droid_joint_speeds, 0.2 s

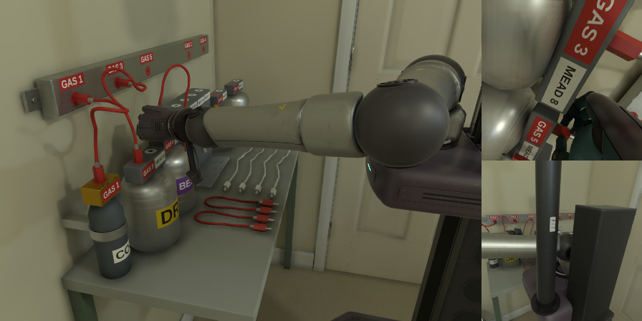R joints -73 86 -76 102 -29 5 38, 631 24 222, 31 -91 -26, 95 32 0, 4, tips 16 33 106, 18 60 111, 7 43 71, -10 41 63, -21 40 57. Torso joints 698. Base. Camera 239 761 508, 23 -88 -41, -97 -25 0

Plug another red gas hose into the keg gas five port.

[0.00, 0.00, 0.00, 0.00, 0.00, 0.00, 0.00, 0.90, -0.002, -0.026, 0.005, -0.005, 0.023, -0.002, 0.000, 0.000, 0.000, 0.000, 0.000, 0.000, 0.000, 0.000, 0.000, 0.000, 0.000, 0.000, 0.00]
